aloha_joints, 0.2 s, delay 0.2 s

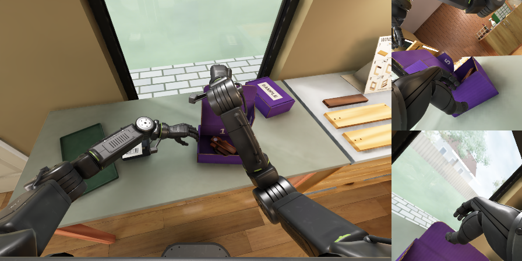R joints 32 2 -29 110 -20 -74 31, 612 -61 1164, 58 -2 -82, 82 -3 58, 37, tips 13 15 105, 17 64 105, 4 64 105, -10 65 102, -23 65 92. L joints 42 28 -61 69 122 -46 -87, 524 20 933, 7 -51 -86, -11 85 -52, 37, tips 13 -14 105, 17 -65 105, 3 -63 105, -11 -64 102, -24 -66 92. Torso joints 856. Base. Head 0 52. Camera 126 2 1519, 61 0 -79, 0 -100 0
[0.735, 0.495, -1.071, 1.211, 2.136, -0.808, -1.512, 0.46, 0.013, -0.014, 0.105, 0.017, -0.065, 0.105, 0.003, -0.063, 0.105, -0.011, -0.064, 0.102, -0.024, -0.066, 0.092, 0.554, 0.041, -0.509, 1.912, -0.342, -1.292, 0.541, 0.46, 0.013, 0.015, 0.105, 0.017, 0.064, 0.105, 0.004, 0.064, 0.105, -0.010, 0.065, 0.102, -0.023, 0.065, 0.092, 0.856, 0.000, 0.000, 0.000, 0.001, 0.908]

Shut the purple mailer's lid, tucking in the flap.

[0.737, 0.478, -1.078, 1.180, 2.126, -0.808, -1.519, 0.28, 0.013, -0.014, 0.105, 0.016, -0.057, 0.104, 0.003, -0.063, 0.105, -0.011, -0.063, 0.102, -0.024, -0.066, 0.092, 0.524, 0.053, -0.507, 1.845, -0.362, -1.203, 0.579, 0.28, 0.013, 0.023, 0.105, 0.017, 0.056, 0.105, 0.004, 0.057, 0.105, -0.010, 0.056, 0.102, -0.023, 0.058, 0.092, 0.855, 0.000, 0.000, 0.000, 0.000, 0.908]
